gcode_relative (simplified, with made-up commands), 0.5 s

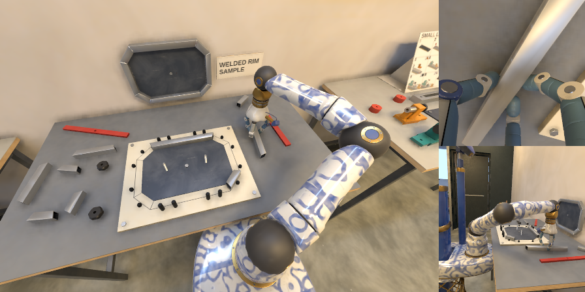R 493 -140 26, 0 0 -100, 12 99 0, 27, tips 0 -25 147, 16 11 145, -16 12 145. Base. Camera 15 133 562, 62 -15 -77, -24 -97 0

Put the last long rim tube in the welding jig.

G91 G1 X-29.1 Y39.3 Z74.2 A0.1 B-0.1 C12.1 S10.1
M100 (index) -2.6 1.1 -0.7
M100 (middle) 2.7 1.6 -1.0
